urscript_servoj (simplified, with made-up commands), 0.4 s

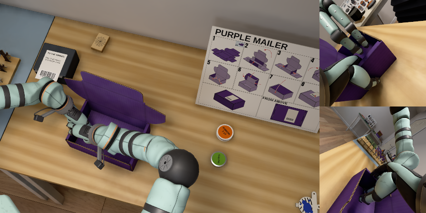R joints 110 32 -117 98 9 0 88, 463 81 88, 11 19 -98, 12 97 20, 59, tips 13 2 104, 19 70 107, 4 77 105. L joints 84 49 -95 81 -69 53 98, 512 123 14, 1 9 -100, 12 99 9, 6, tips 13 -29 103, 17 -48 103, 3 -48 103. Torso joints 229. Base. Camera 132 -304 1346, 37 14 -92, 32 -95 -1
right: servoj([1.9207, 0.5637, -2.0369, 1.7069, 0.1570, -0.0066, 1.5440])
right: rq_move(69)
right: set_thumb([0.013, 0.002, 0.104])
right: set_index([0.019, 0.070, 0.107])
right: set_middle([0.004, 0.077, 0.105])
left: servoj([1.4639, 0.8596, -1.6552, 1.4073, -1.2026, 0.9258, 1.7037])
left: rq_move(237)
left: set_thumb([0.013, -0.029, 0.103])
left: set_index([0.017, -0.048, 0.103])
left: set_middle([0.003, -0.048, 0.103])
set_torso([0.229])
set_base([0.000, 0.000, 0.0000])

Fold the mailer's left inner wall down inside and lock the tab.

right: servoj([2.0515, 0.7989, -2.1303, 1.9205, 0.1684, 0.0260, 1.5258])
right: rq_move(48)
right: set_thumb([0.013, 0.000, 0.104])
right: set_index([0.018, 0.078, 0.105])
right: set_middle([0.004, 0.078, 0.105])
left: servoj([1.4886, 0.8704, -1.6786, 1.4400, -1.2281, 0.9036, 1.7751])
left: rq_move(199)
left: set_thumb([0.013, -0.021, 0.103])
left: set_index([0.017, -0.056, 0.104])
left: set_middle([0.003, -0.056, 0.104])
set_base([0.000, 0.000, 0.0001])
